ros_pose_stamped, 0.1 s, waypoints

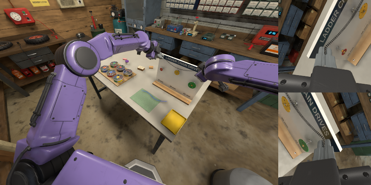R 636 -178 1090, 80 -11 -59, 45 -54 71, 4. L 752 64 1090, 58 -55 -60, -71 2 -71, 4. Base. Camera 126 24 1394, 64 20 -74, 30 -95 0
right_pose: {position: {x: 0.6358, y: -0.1780, z: 1.0902}, orientation: {x: 0.796, y: 0.403, z: 0.369, w: 0.259}}
right_gripper: {position: 0.0040}
left_pose: {position: {x: 0.7521, y: 0.0642, z: 1.0897}, orientation: {x: -0.542, y: 0.711, z: -0.443, w: 0.071}}
left_gripper: {position: 0.0039}
base: {forward: 0.0000, left: 0.0000, turn_left: 0.000}

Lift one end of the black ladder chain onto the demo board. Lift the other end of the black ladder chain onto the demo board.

right_pose: {position: {x: 0.6356, y: -0.1774, z: 1.0896}, orientation: {x: 0.797, y: 0.406, z: 0.364, w: 0.260}}
left_gripper: {position: 0.0038}
base: {forward: -0.0001, left: 0.0000, turn_left: 0.000}
